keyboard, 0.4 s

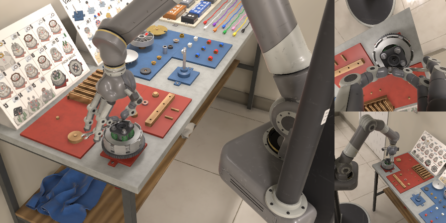R -140 752 928, 0 100 2, -81 1 -58, 8, tips 0 -17 159, 30 94 176, 0 14 161, -30 95 177. Base. Camera 862, 0 61 79, 100 -1 0

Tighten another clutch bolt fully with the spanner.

> x8 thumb 0 -17 12 middle 0 24 20
